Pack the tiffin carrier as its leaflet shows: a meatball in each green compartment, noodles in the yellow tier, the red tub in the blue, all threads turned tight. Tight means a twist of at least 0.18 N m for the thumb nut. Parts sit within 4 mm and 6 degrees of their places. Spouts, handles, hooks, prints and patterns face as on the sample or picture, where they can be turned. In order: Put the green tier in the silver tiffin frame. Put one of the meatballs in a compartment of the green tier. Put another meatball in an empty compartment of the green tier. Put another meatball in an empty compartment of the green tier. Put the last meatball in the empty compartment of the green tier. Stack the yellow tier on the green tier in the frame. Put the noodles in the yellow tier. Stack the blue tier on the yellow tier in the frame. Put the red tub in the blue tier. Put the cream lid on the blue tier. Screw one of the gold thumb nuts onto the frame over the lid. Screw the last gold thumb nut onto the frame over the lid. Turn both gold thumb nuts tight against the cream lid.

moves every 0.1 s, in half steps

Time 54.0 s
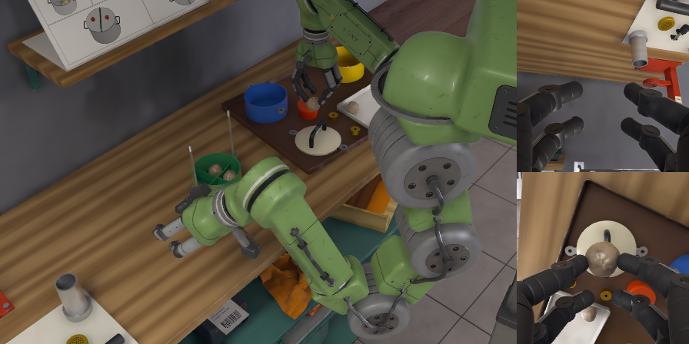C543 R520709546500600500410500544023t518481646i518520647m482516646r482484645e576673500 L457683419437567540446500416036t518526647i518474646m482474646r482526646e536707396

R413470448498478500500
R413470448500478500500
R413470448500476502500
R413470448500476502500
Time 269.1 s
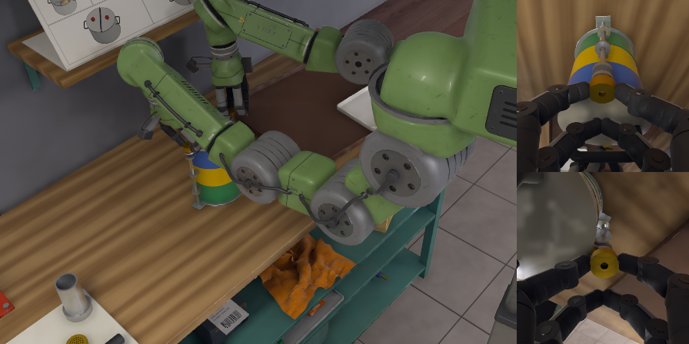C543 R476705528508600499513500599018t518485645i518519646m482505645r482495645e543655501 L453703502522594527423500563018t519516645i518482646m482495645r482504645e496670439

Rt500528484i500458474m500463471r500537471 L502498496500524502500
Rt500526486i500459476m500464473r500536473 L504498494500540500500
Rt500521490i500466483m500470480r500530481 L502496494500532500500t500470483i500545470
Rt500515493i500474488m500477486r500523487 L502496496
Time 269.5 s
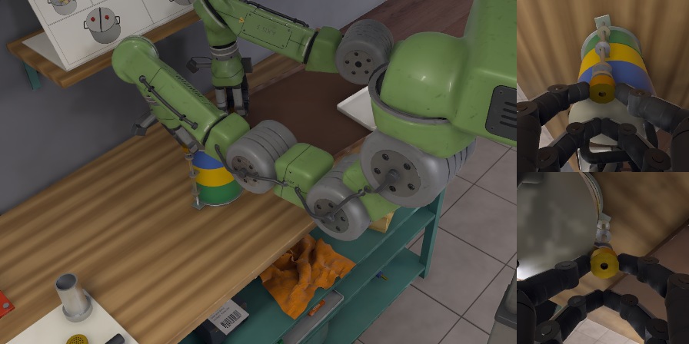C543 R476705528508600499513500599018t518485645i518519646m482505645r482495645e543655501 L453704502527594522437500578018t519516645i518482646m482495645r482504645e494665440

Rt500513495i500477491m500480489r500519490
hold
Rr500520489
hold
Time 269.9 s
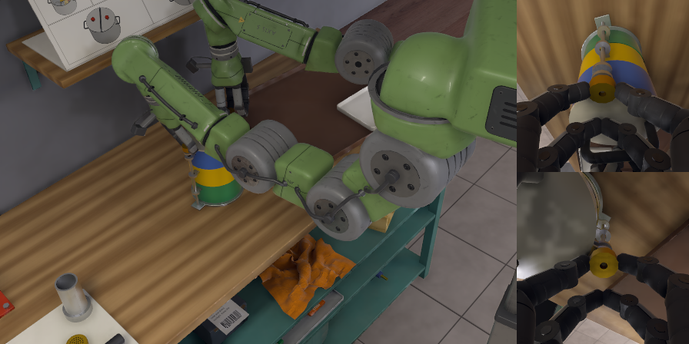C543 R476705528508600499513500599018t518484646i518519646m482505645r482495645e543655501 L453703502527594522437500578018t519516645i518483646m482495645r482504645e494665440

hold
hold
hold
L504498496500524500500
